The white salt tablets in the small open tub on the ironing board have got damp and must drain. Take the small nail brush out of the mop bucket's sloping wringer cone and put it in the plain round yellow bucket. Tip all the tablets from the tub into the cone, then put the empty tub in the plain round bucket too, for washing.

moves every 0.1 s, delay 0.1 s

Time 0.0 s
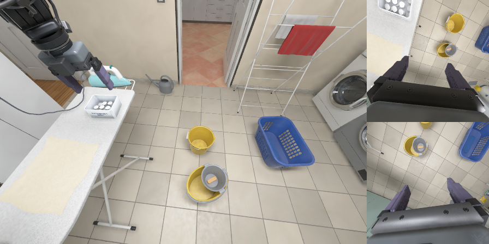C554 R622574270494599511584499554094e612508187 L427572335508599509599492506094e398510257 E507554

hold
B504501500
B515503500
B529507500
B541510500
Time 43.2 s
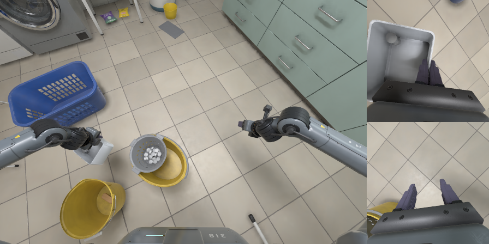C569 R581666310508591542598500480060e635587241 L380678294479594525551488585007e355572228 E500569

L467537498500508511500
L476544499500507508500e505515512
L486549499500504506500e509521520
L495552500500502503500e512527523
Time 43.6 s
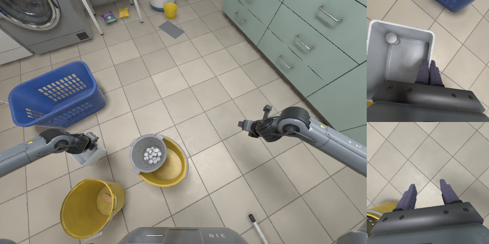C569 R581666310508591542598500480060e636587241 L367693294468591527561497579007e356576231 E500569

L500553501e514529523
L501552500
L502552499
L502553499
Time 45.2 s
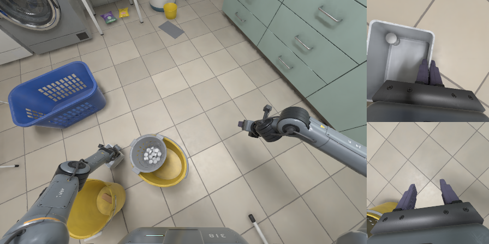C569 R581666310508591542598500480060e635587241 L365765293467590528562499578007e398632247 E500569

hold
hold
hold
hold
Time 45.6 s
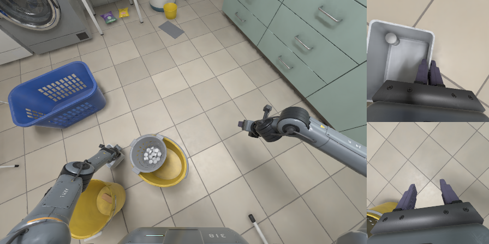C569 R581666310508591542598500480060e635587241 L366765293466590528562499578017e400633246 E500569

hold
hold
L500498500
L500496500
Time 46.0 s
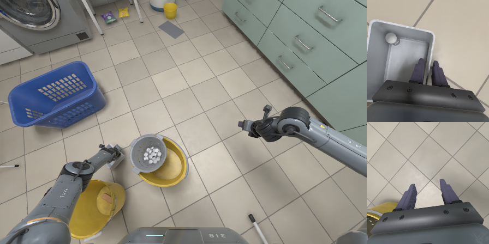C569 R581666310508591542598500480060e635587241 L366765293466590528562499578023e399632247 E500569

hold
hold
hold
hold
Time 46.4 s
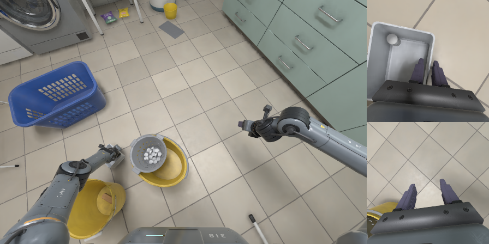C569 R581666310508591542598500480060e636587241 L366764293466590528562499578023e398631247 E500569

hold
L499500500500500500476
hold
hold
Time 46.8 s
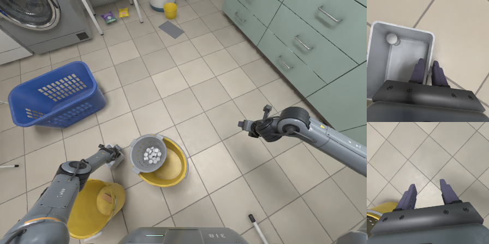C569 R581666310508591542598500480060e635587241 L366764293466590528562499578023e398631247 E500569

hold
hold
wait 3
L500499500
L500493501
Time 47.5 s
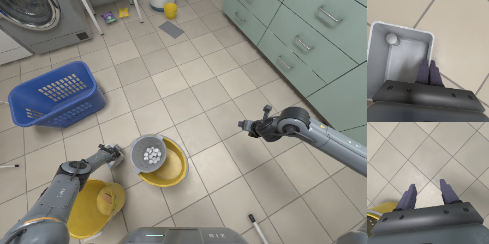C569 R581666310508591542598500480060e635587241 L365764293466590528562499578007e398631247 E500569

L500484501e478478509
L498471501e466465511
L497459500
L498451500
